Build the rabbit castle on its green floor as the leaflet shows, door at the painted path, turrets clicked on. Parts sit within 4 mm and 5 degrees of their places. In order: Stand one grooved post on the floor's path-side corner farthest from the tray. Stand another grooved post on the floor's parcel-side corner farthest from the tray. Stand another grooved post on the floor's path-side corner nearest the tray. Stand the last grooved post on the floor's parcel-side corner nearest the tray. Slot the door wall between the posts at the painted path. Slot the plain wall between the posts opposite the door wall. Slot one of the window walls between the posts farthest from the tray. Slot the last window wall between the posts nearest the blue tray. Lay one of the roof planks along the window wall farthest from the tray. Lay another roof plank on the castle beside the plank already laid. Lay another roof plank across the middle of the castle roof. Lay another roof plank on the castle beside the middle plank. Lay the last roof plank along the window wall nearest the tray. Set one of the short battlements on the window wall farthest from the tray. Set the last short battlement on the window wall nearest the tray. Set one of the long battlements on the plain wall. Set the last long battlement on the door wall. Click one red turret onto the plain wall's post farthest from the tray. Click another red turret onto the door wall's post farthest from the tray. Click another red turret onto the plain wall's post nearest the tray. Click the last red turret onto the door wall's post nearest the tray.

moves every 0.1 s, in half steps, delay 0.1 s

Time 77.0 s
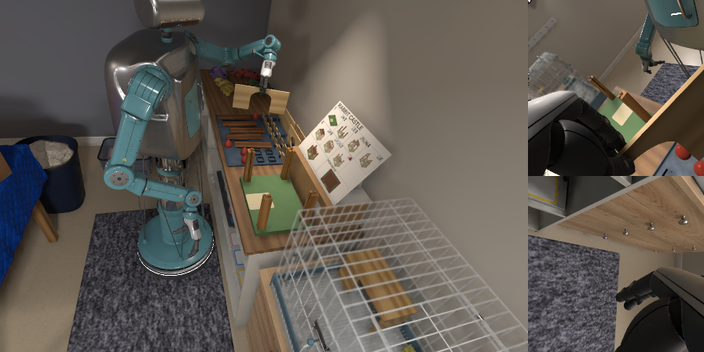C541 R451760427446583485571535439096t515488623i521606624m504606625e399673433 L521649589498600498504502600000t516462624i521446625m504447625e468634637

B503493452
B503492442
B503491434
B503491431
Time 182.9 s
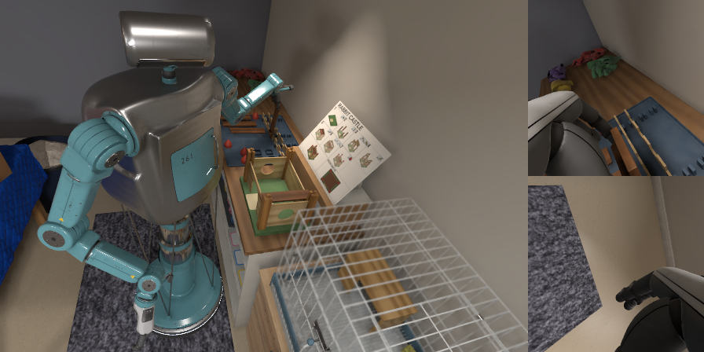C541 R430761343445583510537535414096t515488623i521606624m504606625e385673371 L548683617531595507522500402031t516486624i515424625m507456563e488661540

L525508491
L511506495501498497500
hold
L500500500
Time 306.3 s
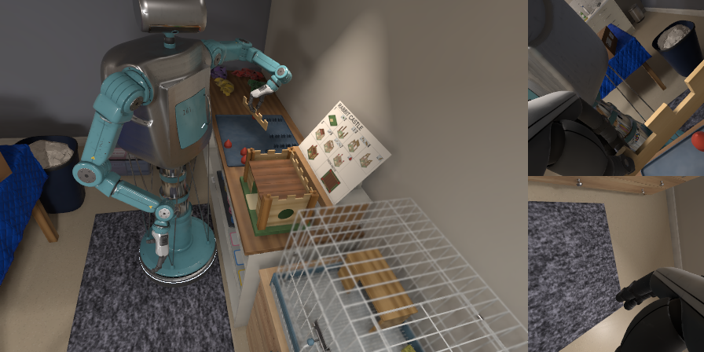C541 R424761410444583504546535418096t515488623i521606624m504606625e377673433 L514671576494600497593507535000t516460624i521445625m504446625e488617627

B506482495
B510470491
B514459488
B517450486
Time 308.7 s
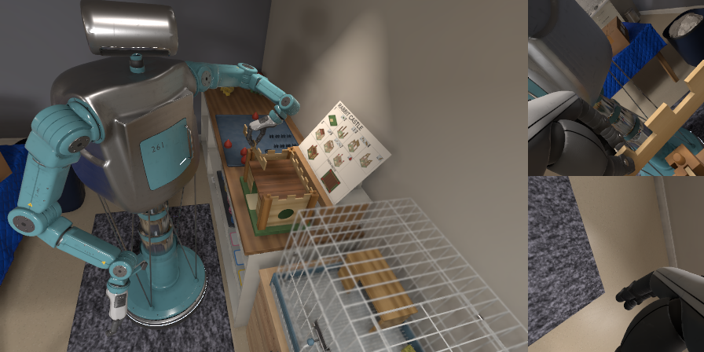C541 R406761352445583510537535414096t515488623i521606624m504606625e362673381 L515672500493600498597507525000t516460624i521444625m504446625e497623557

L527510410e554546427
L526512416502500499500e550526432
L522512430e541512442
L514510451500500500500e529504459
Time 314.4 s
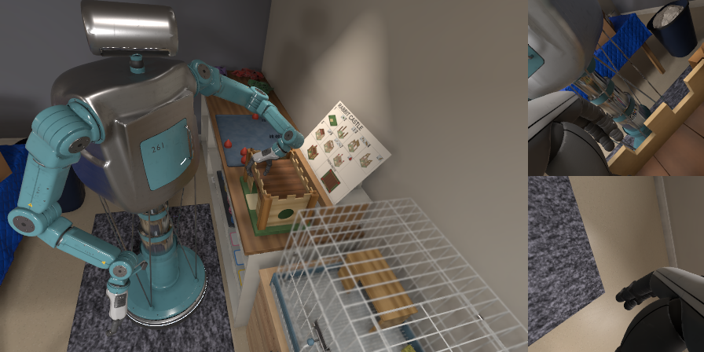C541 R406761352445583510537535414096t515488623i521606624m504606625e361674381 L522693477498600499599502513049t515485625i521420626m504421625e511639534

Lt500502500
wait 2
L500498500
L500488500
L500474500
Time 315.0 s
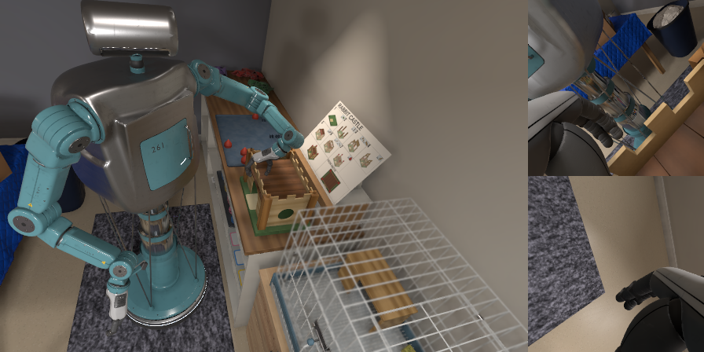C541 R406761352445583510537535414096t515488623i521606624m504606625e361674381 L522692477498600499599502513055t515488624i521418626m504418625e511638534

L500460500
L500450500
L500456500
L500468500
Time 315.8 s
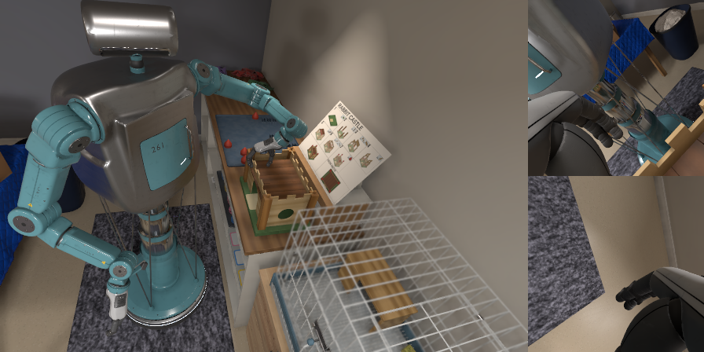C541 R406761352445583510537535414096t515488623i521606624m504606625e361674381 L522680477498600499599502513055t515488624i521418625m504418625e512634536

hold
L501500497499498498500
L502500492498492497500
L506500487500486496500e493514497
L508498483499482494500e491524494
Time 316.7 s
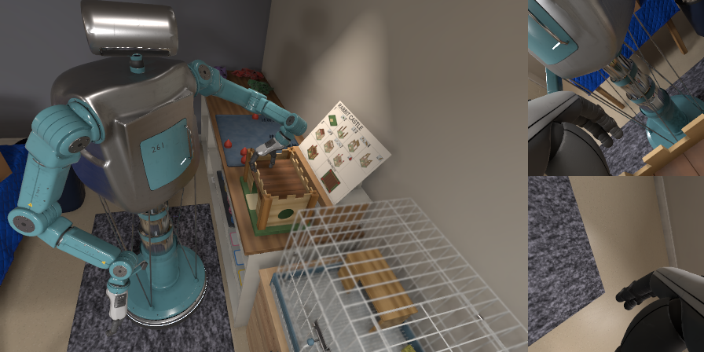C541 R406761352445583510537535414096t515488623i521606624m504606625e362673381 L526679471505600498593496537055t515488624i521418626m504418625e510640535

L524494490496448493500e471540502
L525496499495442496500e463544504
L529496508494436499500e457544506
L531496521496432500500e453542508
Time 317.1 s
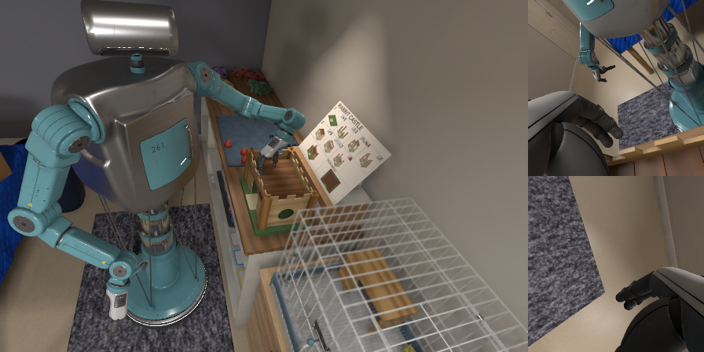C541 R406761352445583510537535414096t515488623i521606624m504606625e362673381 L531678470510600498570495571055t515488624i521418626m504418625e503649535

L533498534495430503500e450540510
L531502547496428505500e446536512
L530504559497428507500e445532513
L527504566497430507500e445528513
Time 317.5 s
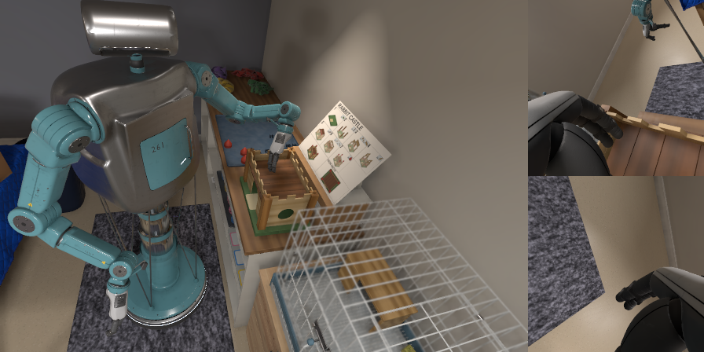C541 R406761352445583510537535414096t515488623i521606624m504606625e362673381 L538678478507600499524499597055t515488624i521418626m504418625e492658537

L521506569497432507500e447522514
L516506572500438507500e450518514
L511506571501446506500e456512513
L507506561500456504500e461510510
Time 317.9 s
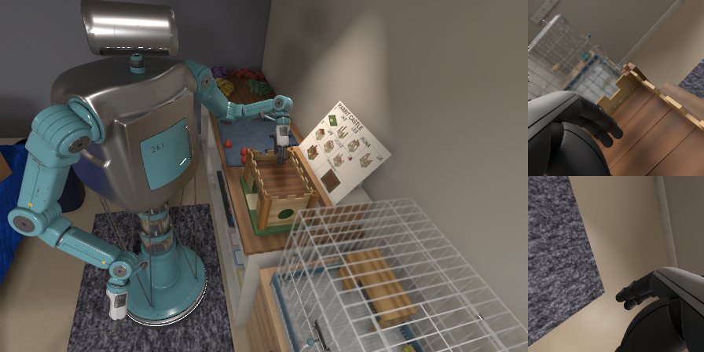C541 R406761352445583510537535414096t515488623i521606624m504606625e362673381 L542679493502600500476501597055t515488624i521418626m504418625e481663540

L503504550499466503500
L501504537501476502500
L501502521501486502500
L500500507501494502500
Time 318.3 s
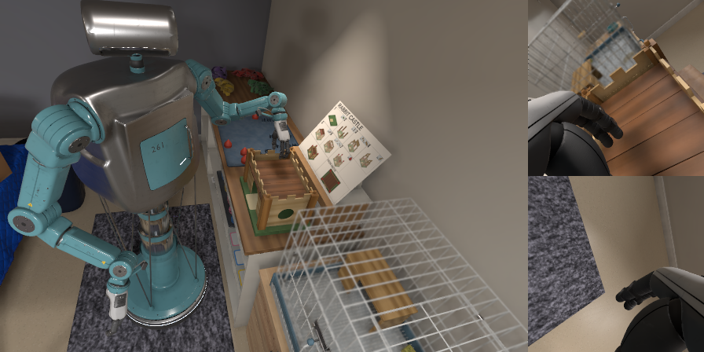C541 R406761352445583510537535414096t515488623i521606624m504606625e362673381 L543680503500600499454500589055t515488624i521418626m504418625e474664542

hold
L500500500
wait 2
L500502500
L500504500
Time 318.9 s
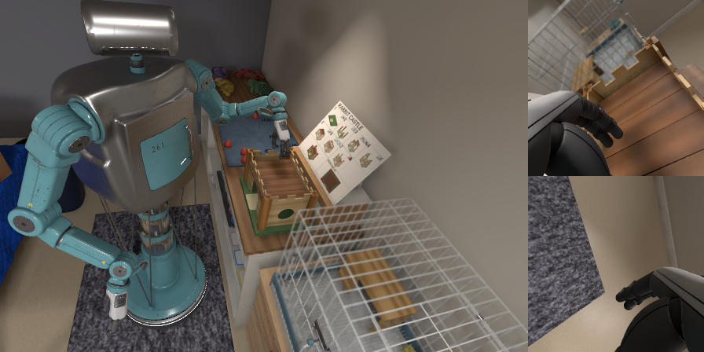C541 R406761352445583510537535414096t515488623i521606624m504606625e362673381 L542680504499600500452500588055t515488624i521418626m504418625e474664542

L500506500
hold
L500502500
hold
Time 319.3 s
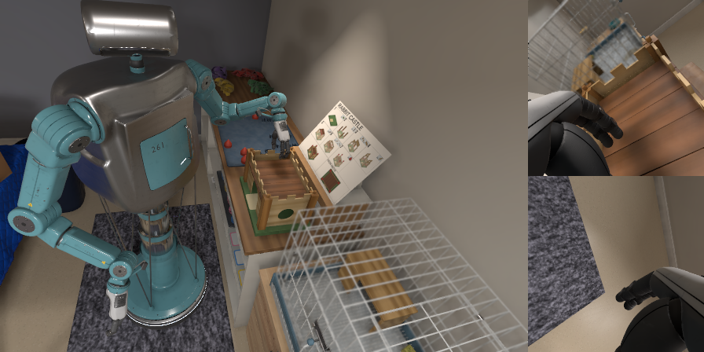C541 R406761352445583510537535414096t515488623i521606624m504606625e362673381 L543681504499600500452500588055t515488624i521418626m504418625e473665542

hold
B500500501
B501499508
B503496521
B505493536
L501500497 B507491549
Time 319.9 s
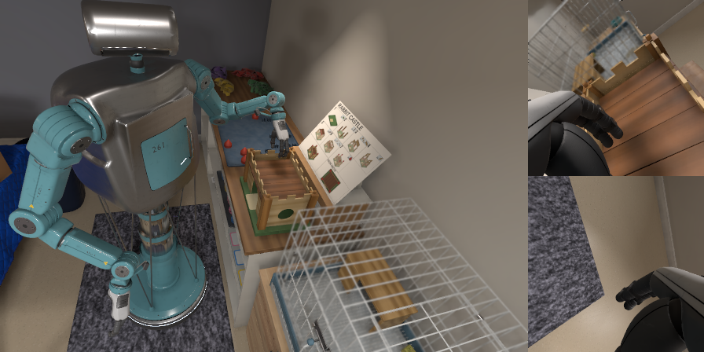C541 R409760351445583509539535415096t515488623i521606624m504606625e364673378 L541681507499600500450500587055t515488624i521418626m504418625e471665542

B509489559
B510487565
B511486569
B511487570
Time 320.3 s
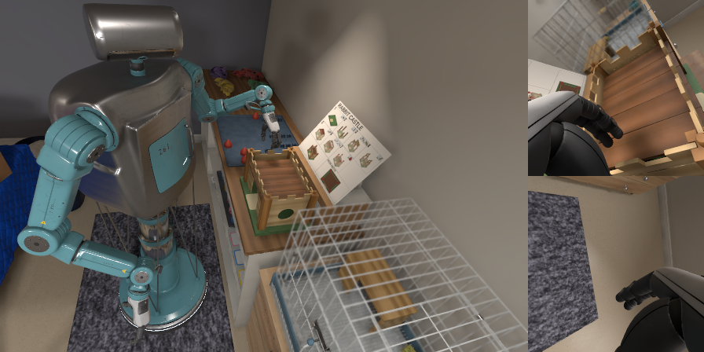C541 R427760345444583499553535423096t515488623i521606624m504606625e378673364 L530681522499600499436500576055t515488624i521418626m504418625e455665545

B510488566
B509489559
B507490550
B505493538
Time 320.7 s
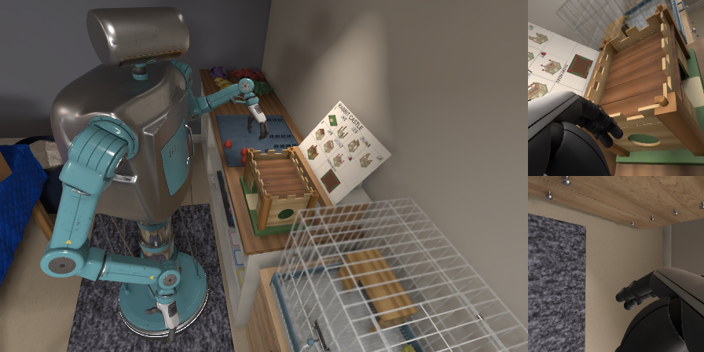C541 R450761343445583487568535436096t515488623i521606624m504606625e398673352 L515681536499600499421500562055t515488624i521418626m504418625e436665543

B504496524
B502498510
hold
hold
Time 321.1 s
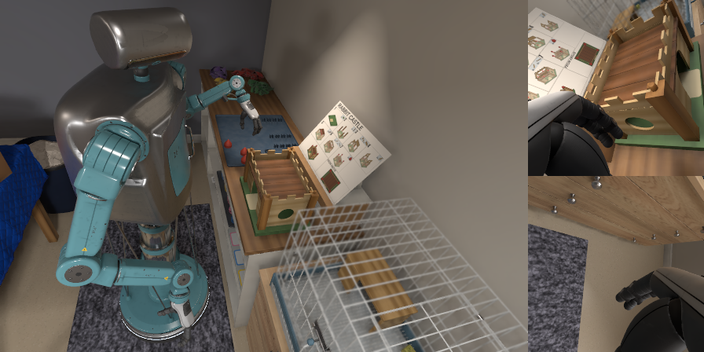C541 R459761343446583483573535441096t515488623i521606624m504606625e407673348 L508681541499600499416500555055t515488624i521418626m504418625e429665542

hold
hold
hold
L506508501500496500500
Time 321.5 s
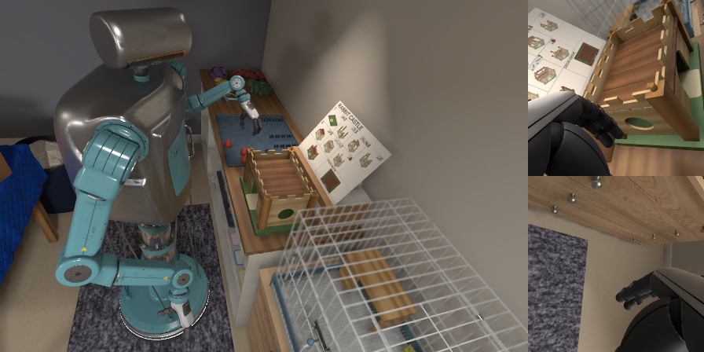C541 R459761343447583483573535441096t515488623i521606624m504606625e406673348 L508681541499600499417500555055t515488624i521418626m504418625e429665542

L512520504500490500500
L522536505500482500500
L531548509500476500500
L533556512500470500500
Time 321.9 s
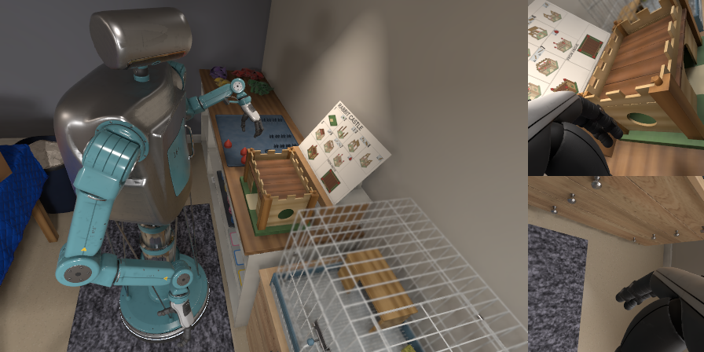C541 R459761343447583483573535441096t515488623i521606624m504606625e406673348 L511685542499600499413500549055t515488624i522418626m504418625e429666540

L533560515502466499500
L527560516502464499500
L516558518502464499500
L505556520502464499500
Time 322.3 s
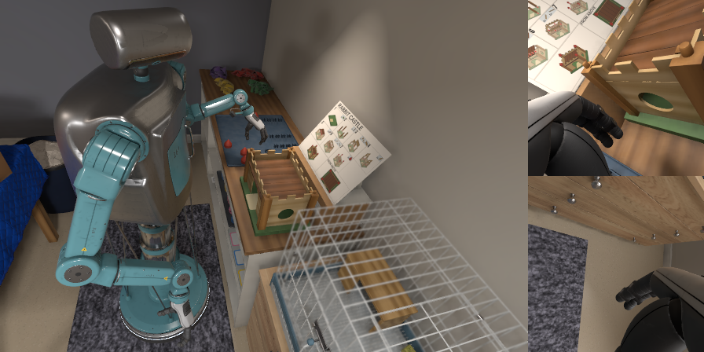C541 R459761343447583483573535441096t515488623i521606624m504606625e406673348 L518698545499600499404499527055t515488624i522418626m504418625e431670534

L495556522502464499500
L484560524502462499500e483522454
L476562526502464499500e480522452
L473560524502468499500
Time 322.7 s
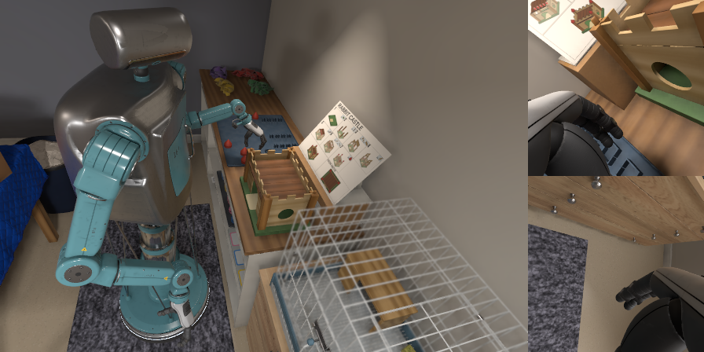C541 R459761343447583483573535441096t515488623i521606624m504606625e406673348 L517711550499600499400499499055t515488624i522418626m504418625e428675526

L471552522500472500500
L477540516500480500500
L485526509503488501500
L492514502501494502500
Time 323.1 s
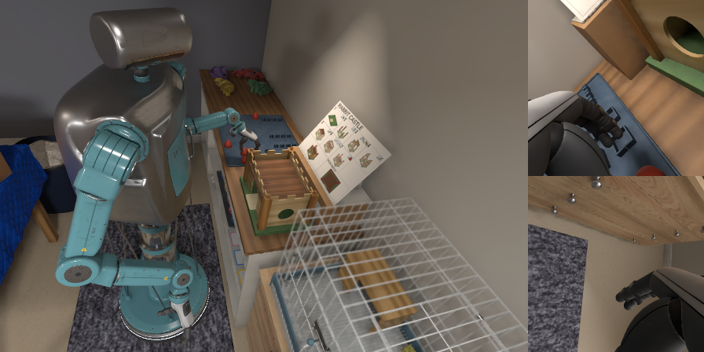C541 R459761343447583483573535441096t515488623i521606624m504606625e406673348 L512722554500600499402500479055t515488624i522418626m504418625e424677519

L498504501
hold
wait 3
L502498499
hold
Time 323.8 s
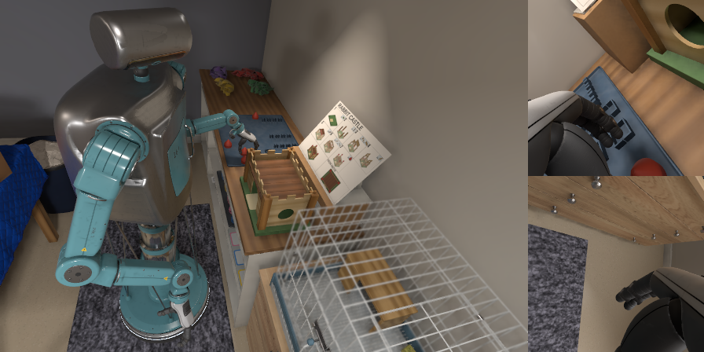C541 R459761343447583483573535441096t515488623i521606624m504606625e406673348 L511724555499600500403499476055t515488624i522418626m504418625e424678518

hold
hold
L498502504502498499500
L494508506
L493520504
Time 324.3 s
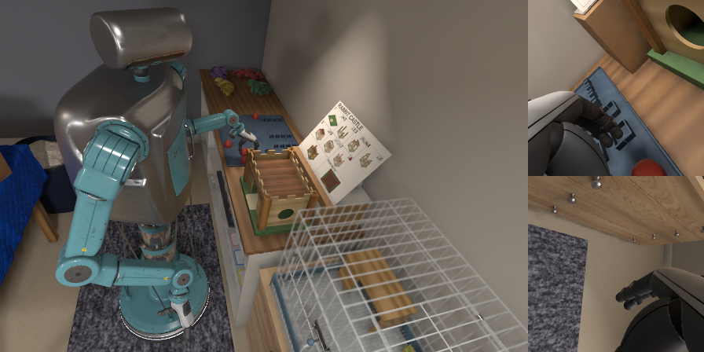C541 R459761343447583483573535441096t515488623i521606624m504606625e406673348 L511723555500600500403500476055t515488624i522418626m504418625e424678517

L495530503
L498536501
L500540500
L500540500
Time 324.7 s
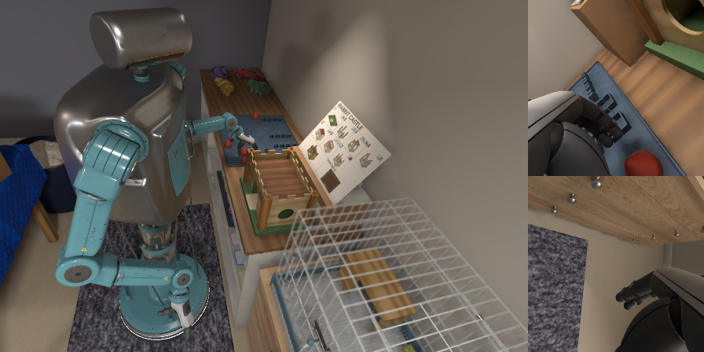C541 R459761343447583483573535441096t515488623i521606624m504606625e406673348 L510729556500600500403500476055t515488624i522418626m504418625e424678517

L500538500
L500530500
L500520500
hold
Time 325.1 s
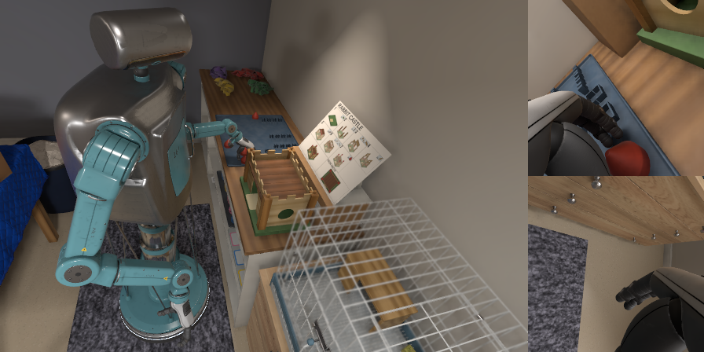C541 R459761343447583483573535441096t515488623i521606624m504606625e406673348 L510737556500600500403500476055t515488624i522418626m504418625e425678516

L500502500
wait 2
Lt500494500i500506500m500505500
Lt500489500i500511500m500511500
Lt500495500i499503500m500501500
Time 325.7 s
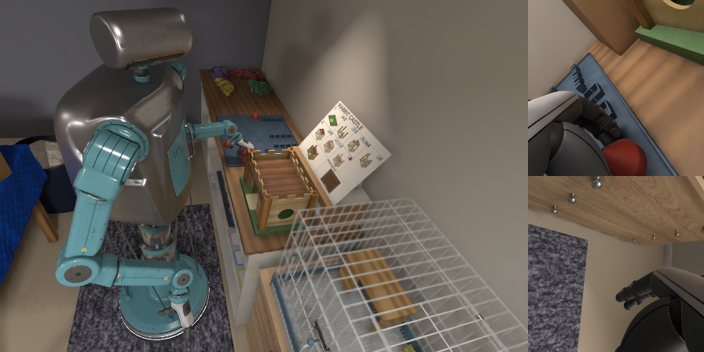C541 R459761343447583483573535441096t515488623i521606624m504606625e406673348 L510738556500600500403500476054t515487624i522419626m504418625e425678516

Lt501484497i499509498m500504499
Lt500498500i500504500m500502500
Lt501486497i500513498m500508499
Lt502475493i500521495m501511498
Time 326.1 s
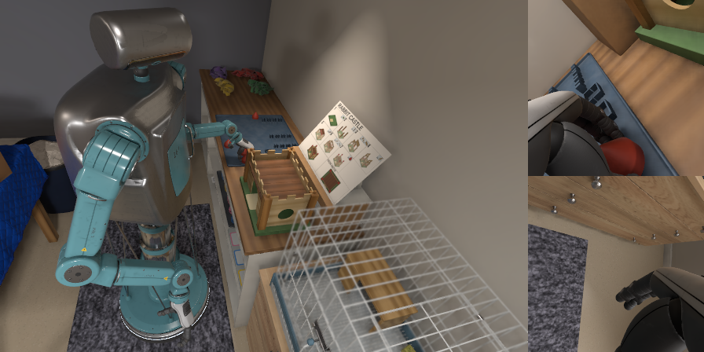C541 R459761343447583483573535441096t515488623i521606624m504606625e406673348 L510738556500600500403500476039t515479624i521425625m504424625e425678516

Lt503467489i499523493m501511497
Lt503468490
Lm500511497
Lt503471491i499521494
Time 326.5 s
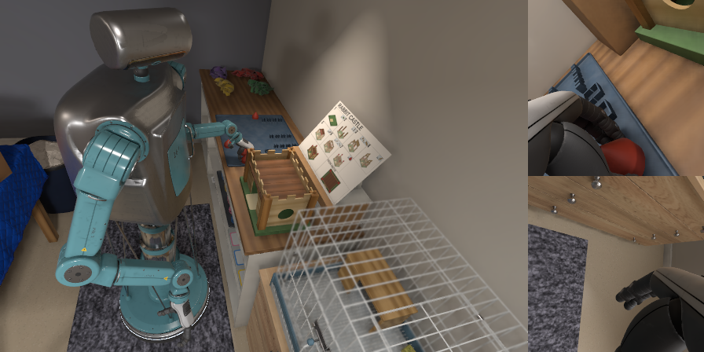C541 R459761343447583483573535441096t515488623i521606624m504606625e406673348 L510738556500600500403500476036t515478624i521428625m504426625e425678516

Lt503474492i499519495m500510497
Lt502477494i499517496m500508498
L500494500t502480495i499515496m500507498
L500482500t502481496i499514497
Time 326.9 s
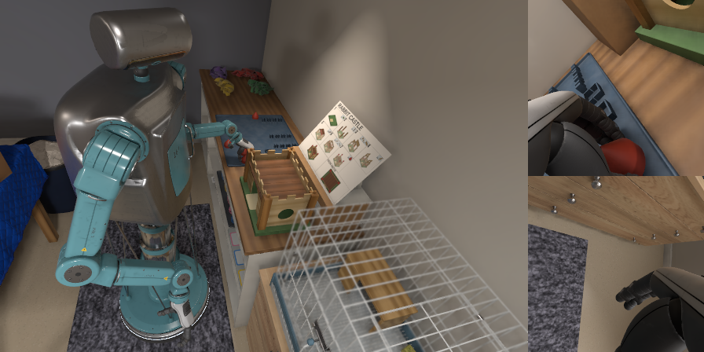C541 R459761343447583483573535441096t515488623i521606624m504606625e406673348 L510738556500600500403500476037t515479624i521427625m504427625e425678516

L502464496t502482496
L507442489500504500500t501482496i500513497m500506498
L516422476500508500500e500498500
L525406464500512500500t501480495i500514497
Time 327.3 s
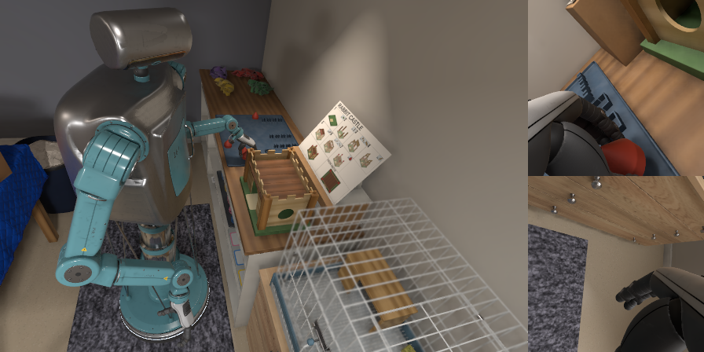C541 R459761343446583483573535441096t515488623i521606624m504606625e406673348 L511728554500600501403500478037t515479624i521428625m504427625e424678517

L533396451500516500500t502479495i499515497m501507499
L538394444500518500500t502478495
L540394443497520499500i499516496m501508498
L540394440497520499500t502479495
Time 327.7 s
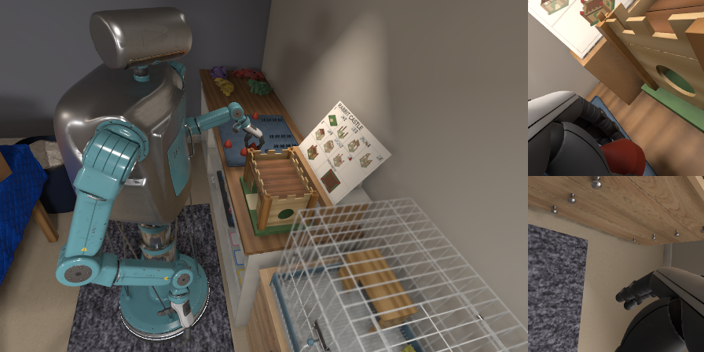C541 R459761343447583483573535441096t515488623i521606624m504606625e406673348 L518706543500600501401501489037t515479624i521428626m504427626e428677519

L542396439500520500500t502480496i500515497m500507498
L544400438500522500500e580486519
L549416430498524501500
L554436420498526501500t502481496i499513497
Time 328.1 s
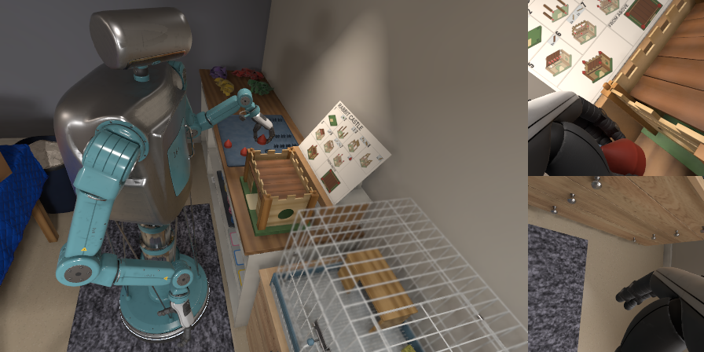C541 R459761343447583483573535441096t515488623i521606624m504606625e406673348 L527684530501600501400501505037t515480624i522428626m504427625e441675524

L560460411498530501500t501482496i499512497m500506498
L567482402500534500500t501483496
L571496395499536498500m500505498
L572500392499536498500i499511497
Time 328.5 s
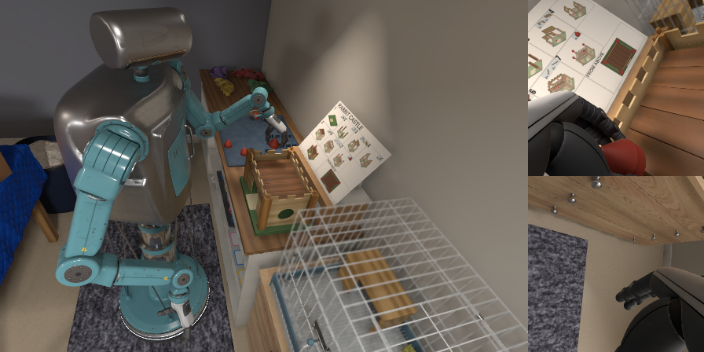C541 R459761343446583483573535441096t515488623i521606624m504606625e406673348 L540677510500600501404500528037t515480624i521428626m504427625e458671523

L572500392497532499500t502481496i499512497
L572500392497526499500t502479495i500513497m501506499e570476443
L572500392499518498500t502477494i500515496m501507498e565472441
L574500391499510498500e563462457
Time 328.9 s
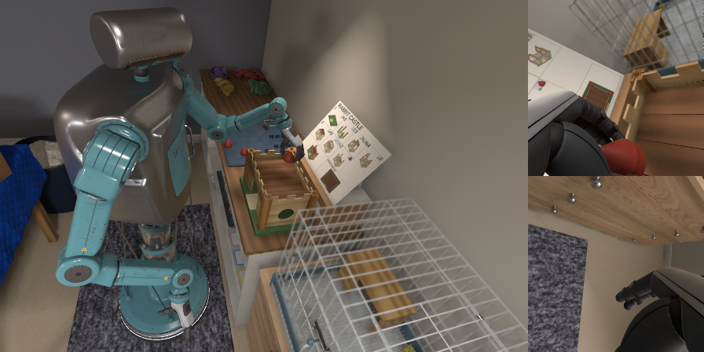C541 R459761343447583483573535441096t515488623i521606624m504606625e406673348 L556677487499600500412499548037t515480624i521428625m504427625e474666513

L574502391499506498500e561450474
L572504392e562440478
L567508402e558436476
L558512415e546444464
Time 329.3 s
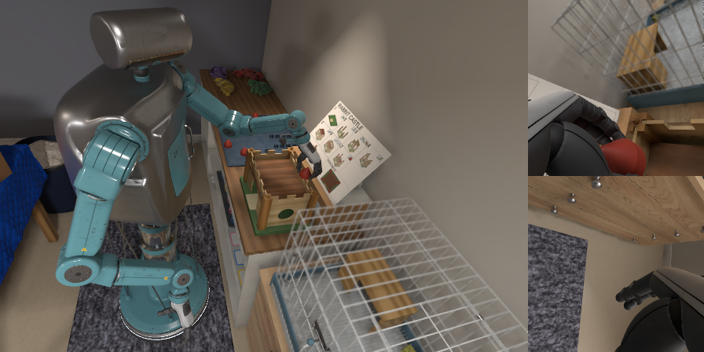C541 R459761343446583483573535441096t515488623i521606624m504606625e406673348 L571678464499600501414499552037t515479624i522428625m504427625e488655505

L544516435e529462459
L526516458
L512512478
L505506492
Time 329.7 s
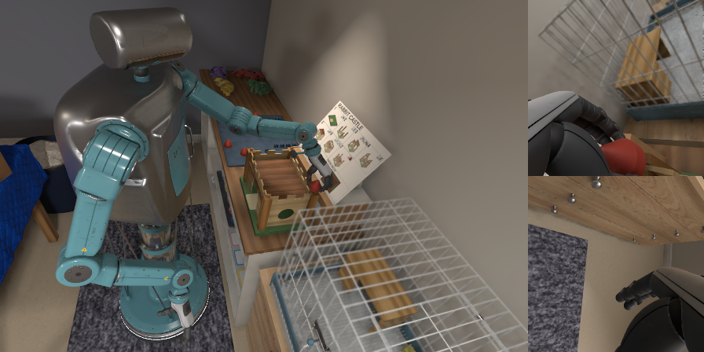C541 R459761343447583483573535441096t515488623i521606624m504606625e406673348 L579681452499600500414499552037t515479624i522428625m504427625e496645497

hold
hold
hold
L502502499501498497500
L503504501500498496500
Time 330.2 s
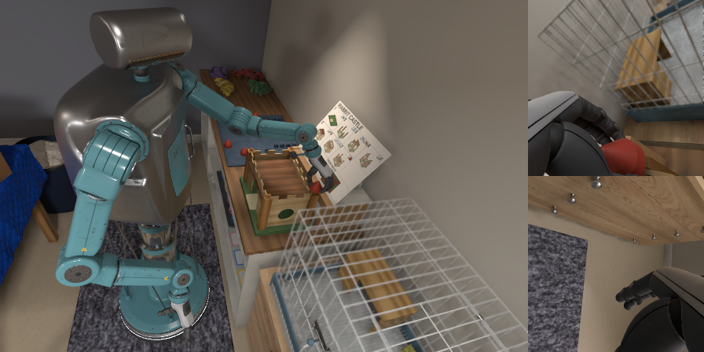C541 R459761343447583483573535441096t515488623i521606624m504606625e406673348 L579681451500600500414500552037t515479624i522428625m504427625e496645496

L501506502499500494500
L499506503499500494500
L500506500
L500508500t503478495
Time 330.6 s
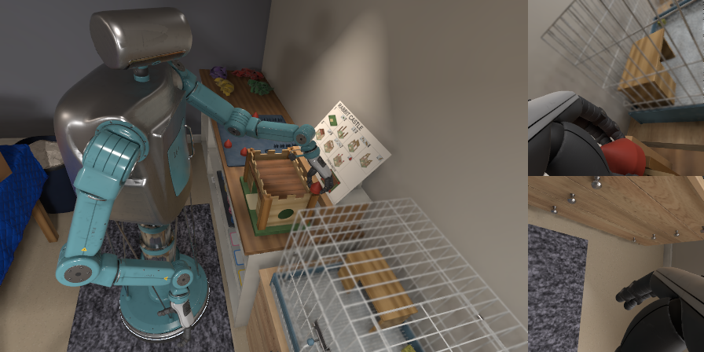C541 R459761343447583483573535441096t515488623i521606624m504606625e406673348 L580682451504600499414504551037t515479624i522428625m504427625e495647497

L500508500
L501506502
L500508500
L500510500
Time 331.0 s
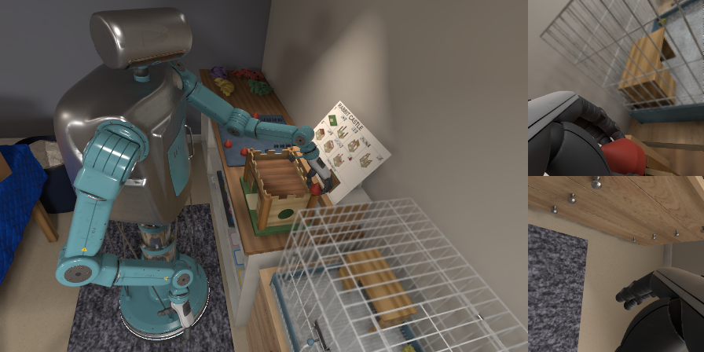C541 R459761343447583483573535441096t515488623i521606624m504606625e406673348 L580683451504600499414504551037t516479624i521428625m504427625e495648497

L500510500
L500510500
L500508500t502479495i499514497m500507498
hold
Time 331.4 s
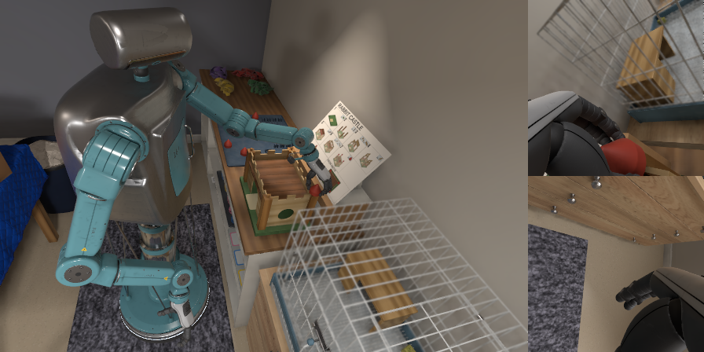C541 R459761343447583483573535441096t515488623i521606624m504606625e406673348 L580686451504600499414504551037t516479624i521428625m504427625e494648497

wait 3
L500502500
hold
hold
Lt502470490i499520494m500510497
Lt503466489i499523494m500511497
Lt503465488i499524493m500512497
hold
L498504501
L498508501m501512496
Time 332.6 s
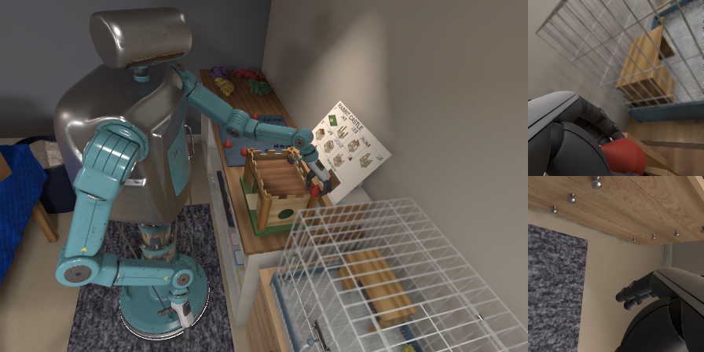C541 R459761343447583483573535441096t515488623i521606624m504606625e406673348 L580686451505600499414504551036t516479624i521428625m504427625e494649497

L500512500
L500514500
L500518500
L498522501
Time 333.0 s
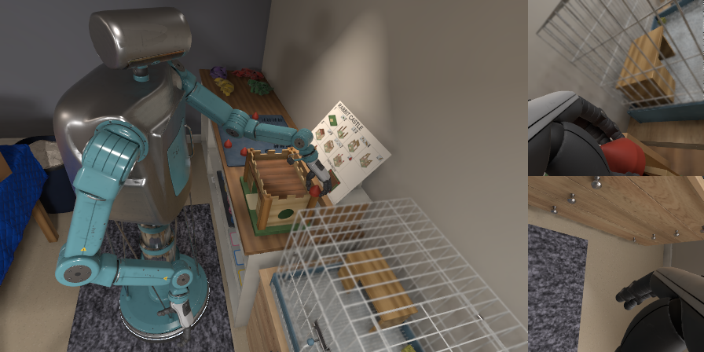C541 R459761343447583483573535441096t515488623i521606624m504606625e406673348 L580686451505600499414505551036t516479624i521428625m504427625e494649497

L498526501
L499530503
L503502501500500500500
L500500500501500502500
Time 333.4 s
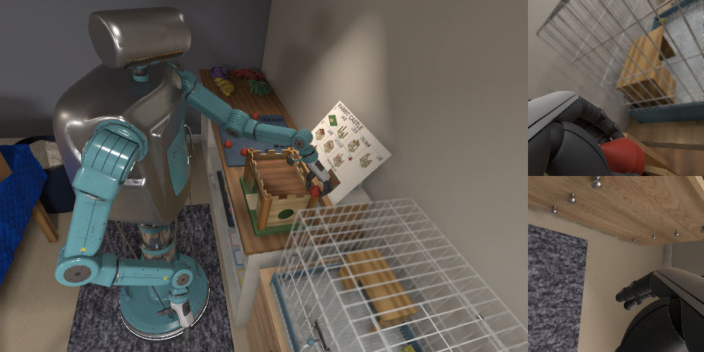C541 R458761343447583483573535441096t515488623i521606624m504606625e406673348 L580687451506600499414506551036t516479624i521428625m504427625e494649497

hold
hold
hold
L500502500
